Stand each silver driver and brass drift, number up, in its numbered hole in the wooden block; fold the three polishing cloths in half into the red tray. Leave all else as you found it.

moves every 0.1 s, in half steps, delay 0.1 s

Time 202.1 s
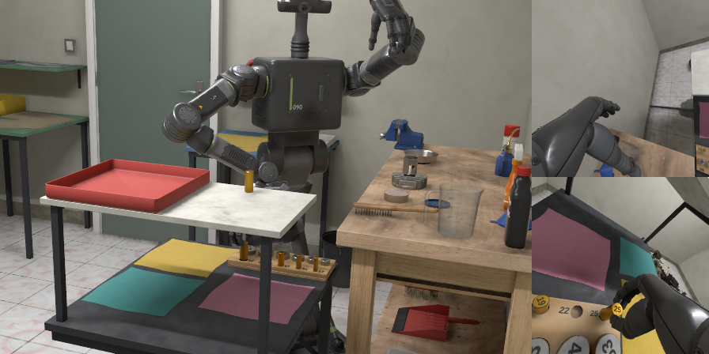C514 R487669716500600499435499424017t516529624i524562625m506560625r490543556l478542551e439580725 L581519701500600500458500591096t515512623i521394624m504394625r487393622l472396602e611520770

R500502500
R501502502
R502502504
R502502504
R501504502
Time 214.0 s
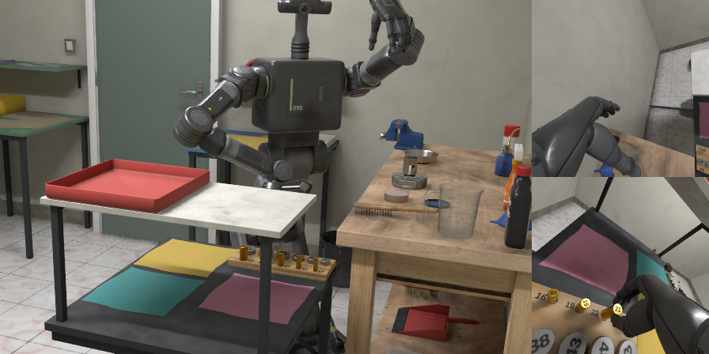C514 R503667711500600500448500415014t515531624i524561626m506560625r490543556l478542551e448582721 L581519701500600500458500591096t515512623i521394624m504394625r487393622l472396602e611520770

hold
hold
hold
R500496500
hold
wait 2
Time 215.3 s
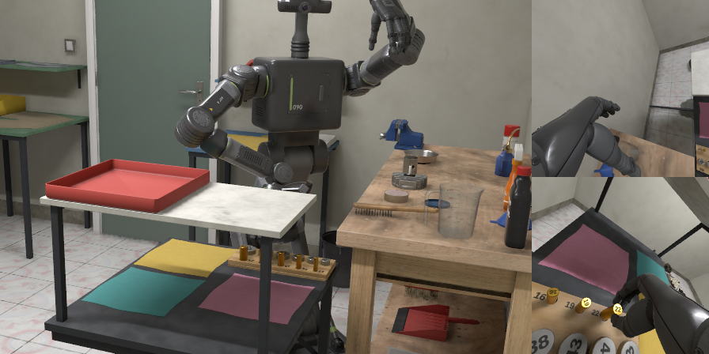C514 R502668711499600498448498415014t515531624i524561626m506560625r490543556l478542551e449582721 L581519701500600500458500591096t515512623i521394624m504394625r487393622l472396602e611520770

hold
R499498503
hold
R500502504
R502502504
R501504502
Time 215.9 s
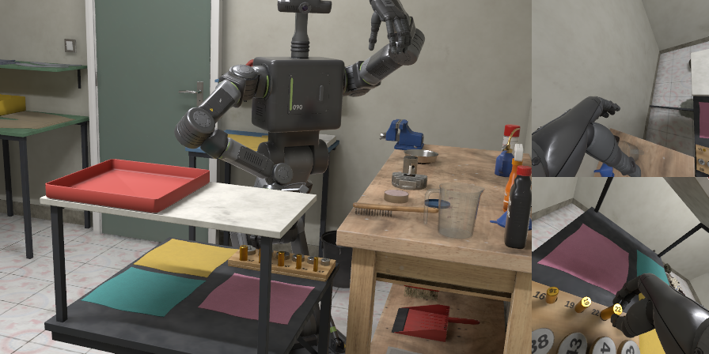C514 R502669711499600498448498415014t515531624i524561626m506560625r490543556l478542551e450582721 L581519701500600500458500591096t515512623i521394624m504394625r487393622l472396602e611520770

R501502502
R501502502
R501504502
R501504502
R501502502
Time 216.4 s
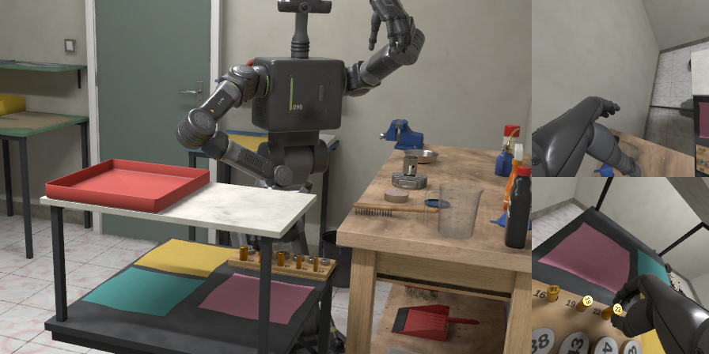C514 R502671711499600498448498415014t515531624i524561626m506560625r490543556l478542551e450583721 L581519701500600500458500591096t515512623i521394624m504394625r487393622l472396602e611520770

R501500502t501516495i499491497m499492496
hold
hold
hold
Rt501508498i499496499m500497499
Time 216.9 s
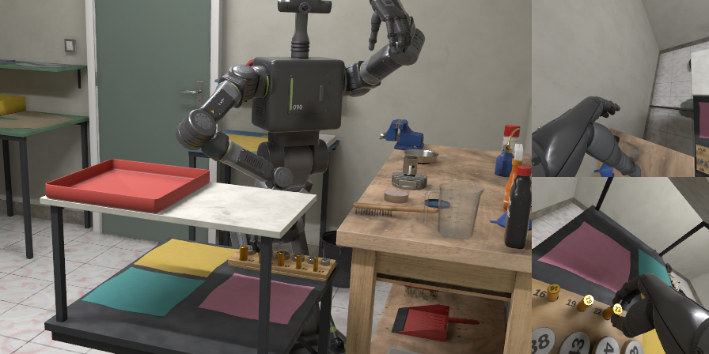C514 R502672711499600498448498415013t515531624i524560626m505559625r490543556l478542551e451584721 L581519701500600500458500591096t515512623i521394624m504394625r487393622l472396602e611520770

Rt500499500i499500500m501500500
Ri500501500m500501500
Rt500499500i500502500m500502500
Rt500499500i500502500m500502500
Rt500498500i500503500m500503500
Rt500494500i500507500m500507500r500498503l501498502
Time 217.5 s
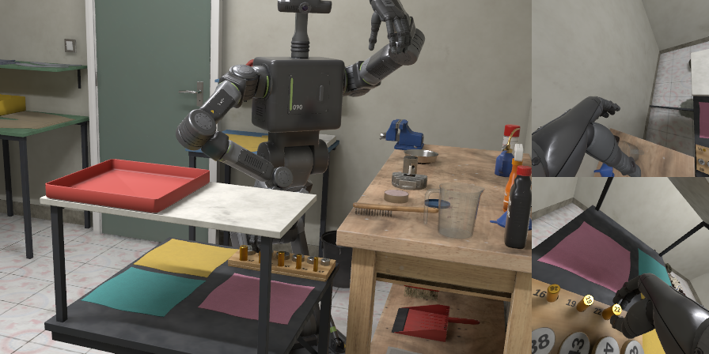C514 R502672711499600498448498415018t514529624i524563626m506561625r490543556l478542551e451584721 L581519701500600500458500591096t515512623i521394624m504394625r487393622l472396602e611520770

Rt500495500m500507500r500497504l501497503
Rt501497500r500498506l500498505
Ri499501500l500499504
hold
Rr500500502l501500502
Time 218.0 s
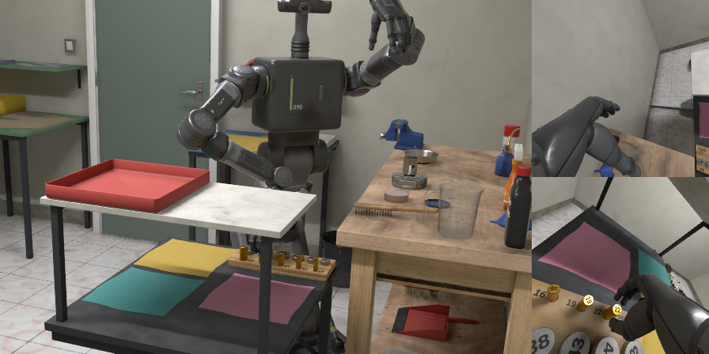C514 R502671711499600498448498415030t515524624i524570626m506569625r490540561l478539555e451584721 L581519701500600500458500591096t515512623i521394624m504394625r487393622l472396602e611520770

Rr500500502
Rr500500502l501500502
Rr500500502l500500502
Rr500500502
hold
R501494502
R501484502
R501470502
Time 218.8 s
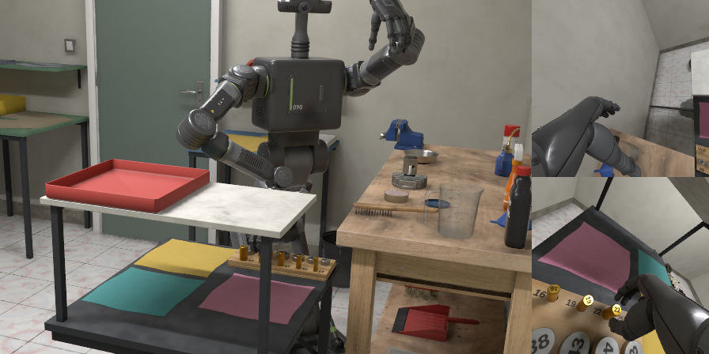C514 R502671711499600498448498415031t515524624i523570626m506569625r490540566l479539559e450584721 L581519701500600500458500591096t515512623i521394624m504394625r487393622l472396602e611520770

R501458502
R497452499500498500500
R490448494500494500500
R477450483502488499500
R467458472502480499500
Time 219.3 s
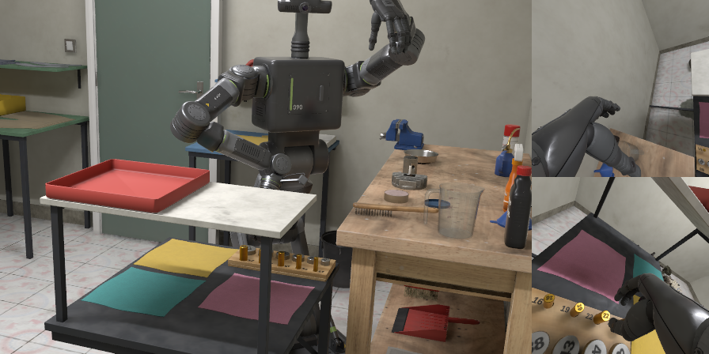C514 R501660709499600498450498413030t515524624i523569626m506569625r490540566l479539559e446578721 L581519701500600500458500591096t515512623i521394624m504394625r487393622l472396602e611520770

R462466470502478499500
R465472471500480500500
R472478476500484500500
R479482482500488500500
R488488490500492500500
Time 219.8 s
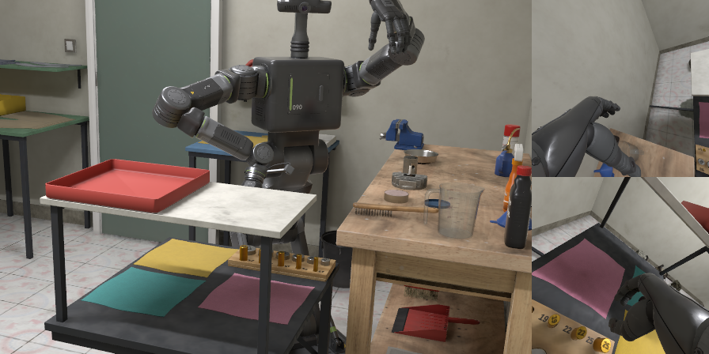C514 R492653702500600500466500406030t515524624i523569626m506569625r490540566l479539559e432568727 L581519701500600500458500591096t515512623i521394624m504394625r487393622l472396602e611520770

hold
hold
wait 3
R499500503
hold
hold
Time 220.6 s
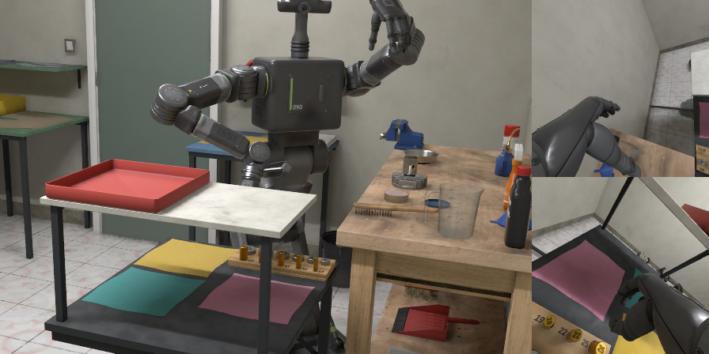C514 R491652701500600500468500405030t515524624i523569626m506569625r490540566l479539559e429567729 L581519701500600500458500591096t515512623i521394624m504394625r487393622l472396602e611520770

hold
Rt500499500i500502500
Rt500492502i500511502m500506501r500500503l501500501
Rt500479502i499523502m500518502r499501525l501498514
Rt500471499i498527499m499528501r496526551l499510538
Rt500472497i498524496m498529499r496552551l494540547
Rm498520498r498563529l490562529
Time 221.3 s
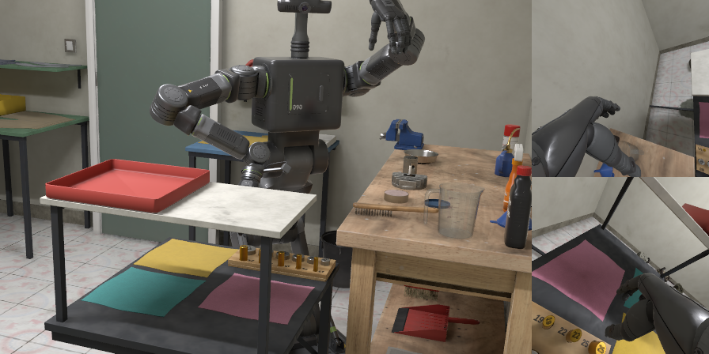C514 R491652701500600500468500405058t515510627i523587628m506581627r490539581l480537568e429567729 L581519701500600500458500591096t515512623i521394624m504394625r487393622l472396602e611520770

Rl492554505
Rr501520498l499527495
Rr501507498l501511495
Ri500501500
hold
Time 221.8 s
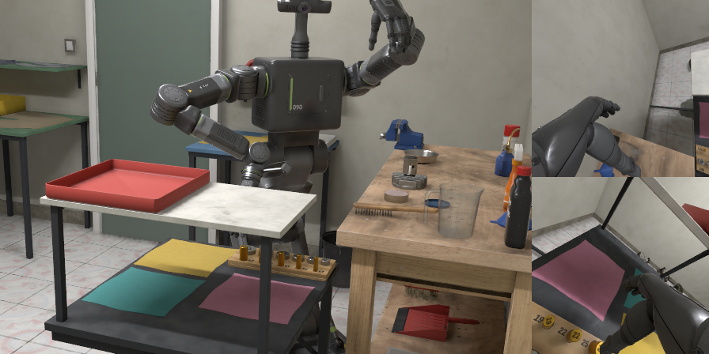C514 R491652701500600500468500405096t515488623i521605624m504606626r487605622l471601604e429567729 L581519701500600500458500591096t515512623i521394624m504394625r487393622l472396602e611520770

hold
R504498503
B500500499
R505496502500498500500 B500500497
R507496501 B500500495
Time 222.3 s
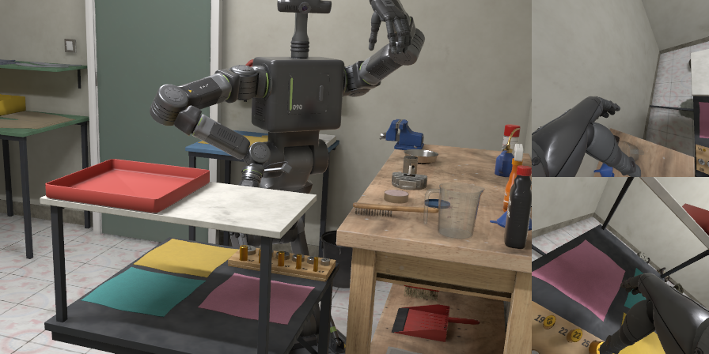C514 R491652701500600500468500405096t515487623i521606624m504606626r488607621l472604602e430567729 L581519701500600500458500591096t515512623i521394624m504394625r487393622l472396602e611520770

R511496499500498500500 B500500495
R512498498500498500500 B500500494
R514498497500496500500 B500500492
R517498498500496500500 B500500491
R519496497500496500500 B500500490
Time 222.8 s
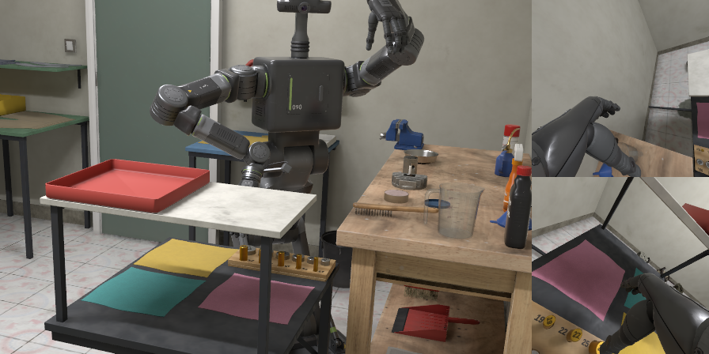C514 R491652701500600500468500405096t515487623i521606624m504606626r488607621l472604602e429567730 L578519700500600500460500592096t515512623i521394624m504394625r487393622l472396602e610520768

R519496497500496500500 B500500489
R520498494500494500500 B500500488
R524498494498494501500 B500500487
R526498493498494501500 B500500485
R529498494500494500500 B500500484
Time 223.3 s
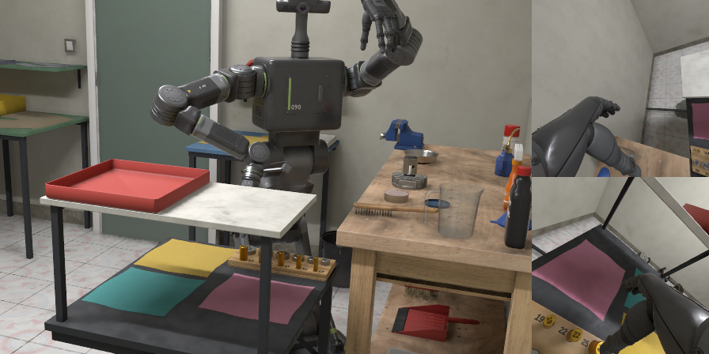C514 R491652701500600500468500405096t515487623i521606624m504606626r488607621l472604602e429568731 L573519698500600500464500593096t515512623i521394624m504394625r487393622l472396602e608520764

R529498494500494500500 B500500484
R530496493500492500500 B500500483
R532496492500492500500 B500500481
R532498492500492500500 B500500481
R534498491500492500500e524496481 B500500480
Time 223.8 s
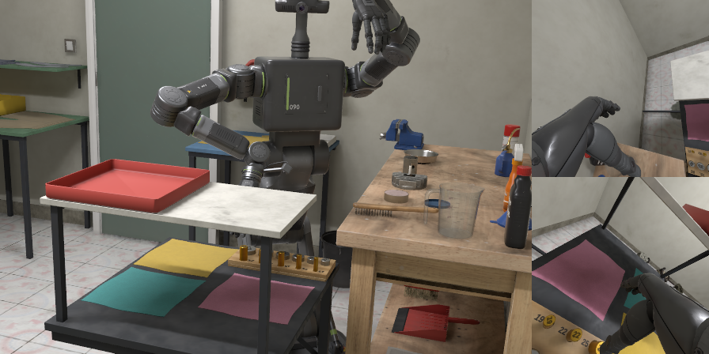C514 R491652701500600500468500405096t515487623i521606624m504606626r488607621l472604602e429569734 L565519696500600500471500596096t515512623i521394624m504394625r487393622l472396602e604520760

R536496490500492500500 B500500480
R537496489500492500500 B500500479
R538498491500490500500 B500500478
R538498491497490499500 B500500477
R540498490497490499500 B500500477
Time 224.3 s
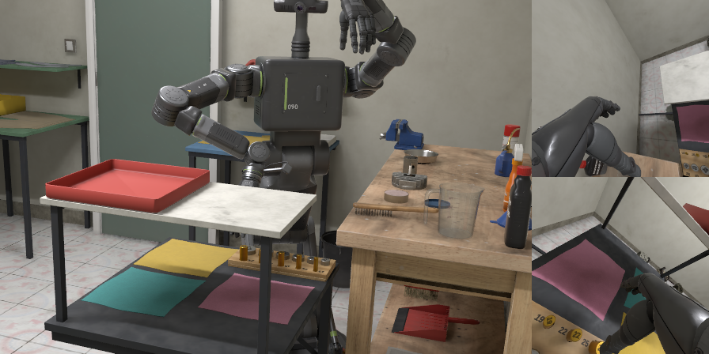C514 R491652701500600500468500405096t515487623i521606624m504606626r488607621l472604602e429569737 L556519693500600500478500598096t515512623i521394624m504394625r487393622l472396602e600520754

R542498489500490500500 B500500476
R542496489500490500500 B500500476
R541496488500490500500 B500500476
R544498488500490500500 B500500475
R544498488500490500500 B500500475
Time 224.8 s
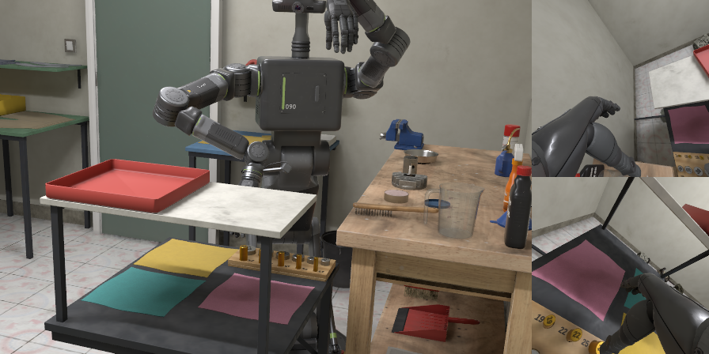C514 R491652701500600500469500405096t515487623i521606624m504606626r488607621l472604602e429570741 L546519692500600500486500599096t515512623i521394624m504394625r487393622l472396602e594520748

R542498489500490500500 B500500475
R542496489500490500500 B500500475
R544496488498490501500 B500500474
R544496488498490501500 B500500475
R544498488500490500500 B500500476
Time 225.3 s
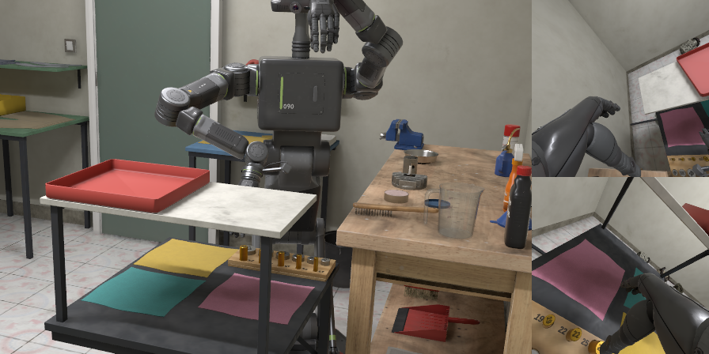C514 R491652701500600500468500405096t515487623i521606624m504606626r488607621l472604602e430571746 L534519691500600500496500600096t515512623i521394624m504394625r487393622l472396602e587520742

R544498488500490500500 B500500475
R543498487500490500500 B500500475
R542496489499490498500 B500500476
R542496489500490500500 B500500477
R540498490500490500500 B500500477
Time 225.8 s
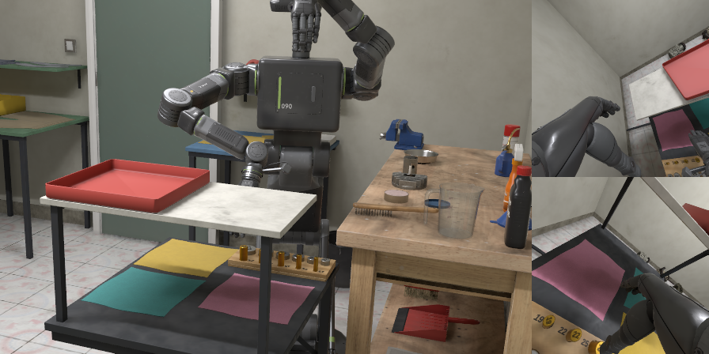C514 R491652701500600500468500405096t515487623i521606624m504606626r488607621l472604602e431572751 L522519691500600500505500600096t515512623i521394624m504394625r487393622l472396602e580520737

R539498489498490501500 B500500477
R540498490498490501500 B500500477
R537498489500492500500 B500500478
R536498490500492500500 B500500479
R536498490500492500500 B500500480
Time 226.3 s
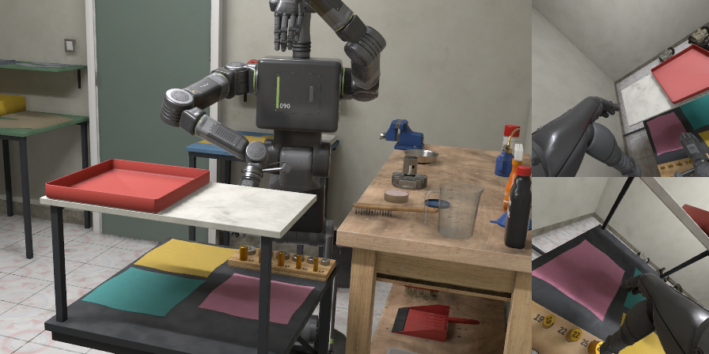C514 R491652701500600500468500405096t515487623i521606624m504606626r488607621l472604602e432573755 L511519692500600500514500599096t515512623i521394624m504394625r487393622l472396602e573520734

R534498491500492500500 B500500480
R534498491500492500500 B500500481
R532496492500492500500 B500500482
R532496492499492498500 B500500483
R528496492497494499500 B500500484
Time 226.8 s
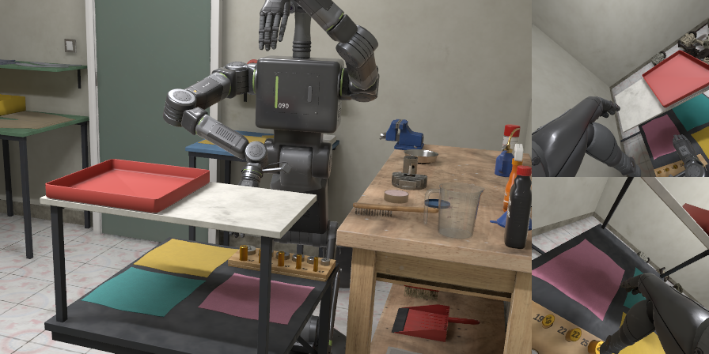C514 R491652701500600500468500405096t515487623i521606624m504606626r488607621l472604602e434573759 L501519694500600500522500598096t515512623i521394624m504394625r487393622l472396602e566520731

R526498493498494501500 B500500485
R524498494500494500500 B500500486
R522498495500494500500 B500500487
R521498493500496500500 B500500488
R520498494500496500500 B500500489
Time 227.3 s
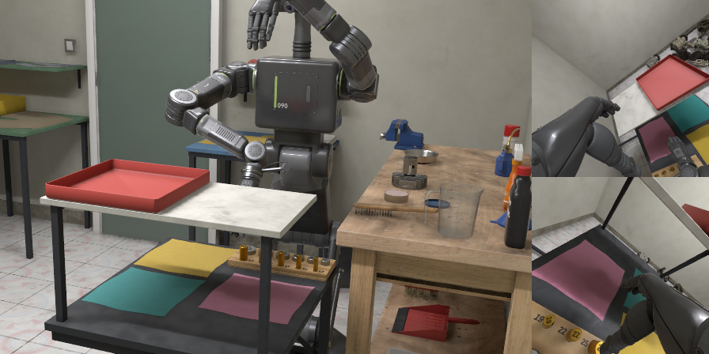C514 R491652701500600500468500405096t515487623i521606624m504606626r488607621l472604602e435574762 L494519696500600500527500596096t515512623i521394624m504394625r487393622l472396602e561520729

R519498497500496500500 B500500490
R515498499500496500500 B500500491
R512498498 B500500493
R510498497500498500500 B500500494
R509498500 B500500495
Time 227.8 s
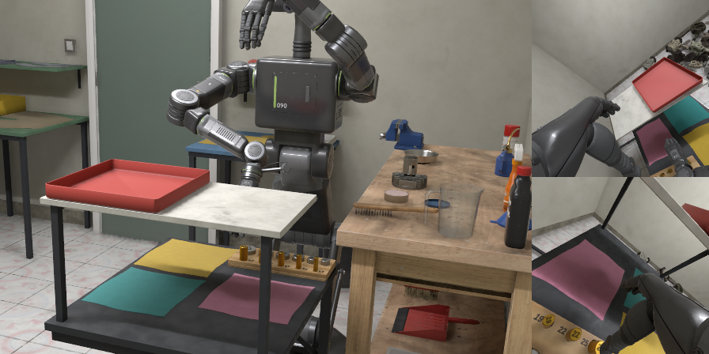C514 R491652701500600500468500405096t515487623i521606624m504606626r488607621l472604602e436574763 L490519698500600500531500595096t515512623i521394624m504394625r487393622l472396602e558520728

R507498501500498500500 B500500496
hold
R503498501
hold
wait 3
R501496502 L502502504e495510498
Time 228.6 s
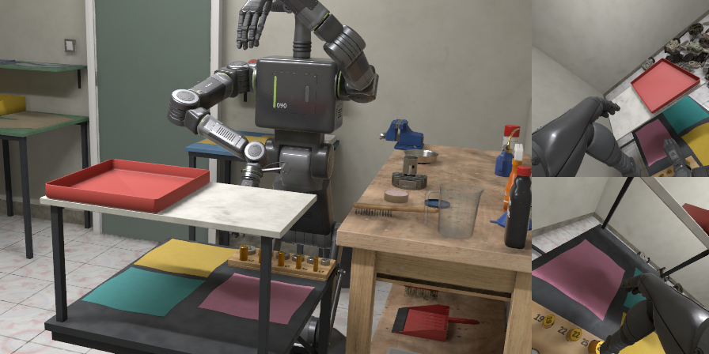C514 R491652701500600500468500405096t515487623i521606624m504606626r488607621l472604602e436574764 L489519698500600500532500595096t515512623i521394624m504394625r487393622l472396602e557520728

Re497504499 L502508504e490520498
Re497506499 L501516502e488528499
Re495510498 L501520502e488532499
Re495510498 L502524504e490536498
R501496502e495514498 L502528504e492538497
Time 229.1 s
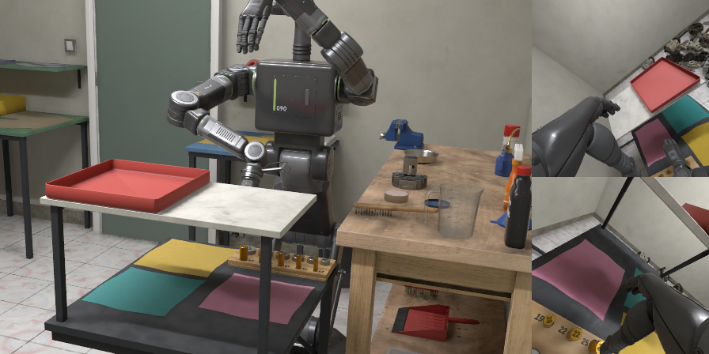C514 R491652701500600500468500405096t515487623i521606624m504606626r488607621l472604602e435575764 L489522698500600500531500595096t515512623i521394624m504394625r487393622l472396602e556525727

Re492516497 L501532502e495538498
Re492516497 L501536502e498540496
R501496502e492518497 L503540501e502540495
Re491516496 L503540501e503540494
Re491520496 L503544501e503542494
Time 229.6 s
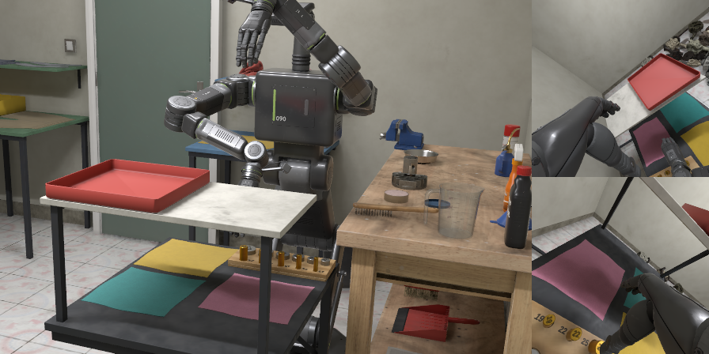C514 R491652701500600500468500405096t515487623i521606624m504606626r488607621l472604602e433579763 L489532698500600500532500595096t515512623i521394624m504394625r487393622l472396602e555535726

Re491522496 L501544502e502542495
Re492522493 L501542502e502540495
Re492522493 L501540502e502538495
Re492524493 L504536503e502538495
R501498502e492522493 L504534503e501534493
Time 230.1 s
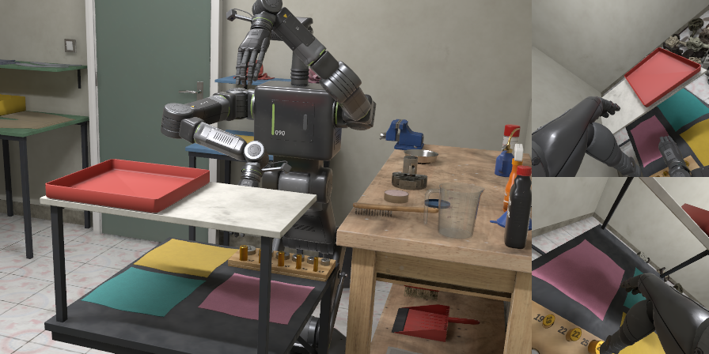C514 R491652701500600500468500405096t515487623i521606624m504606626r488607621l472604602e431585762 L488544698500600500532500595096t515512623i521394624m504394625r487393622l472396602e556546724

Re495520494 L502530504e503530492
Re495516496 L502526504e503524494
R501500502e497514495 L502524504e503522494
R503500501e497512495 L502518504e502518495
R503500501e498510496 L502512504
